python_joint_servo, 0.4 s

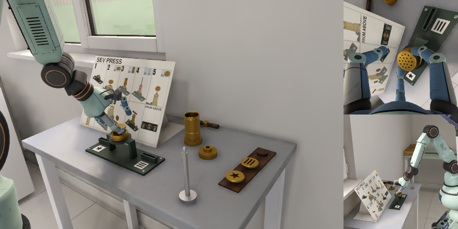R joints -26 20 130 -99 29 -41, 447 112 118, 55 -21 -81, -76 30 -58, 57, tips 0 -41 147, 30 16 148, -30 16 149. Torso joints 269. Base. Camera -165 -443 470, 79 47 -39, 48 -88 -8
arm.servo_j([-0.457, 0.356, 2.268, -1.724, 0.501, -0.709])
arm.gripper.move(0.057)
arm.move_thumb(0.000, -0.041, 0.147)
arm.move_index(0.030, 0.016, 0.148)
arm.move_middle(-0.030, 0.016, 0.149)
torso.move(0.269)
base.move(0.000, 0.000, 0.000)

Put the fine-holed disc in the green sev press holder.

arm.servo_j([-0.456, 0.373, 2.270, -1.761, 0.504, -0.668])
arm.gripper.move(0.041)
arm.move_index(0.030, 0.016, 0.147)
arm.move_middle(-0.030, 0.016, 0.148)
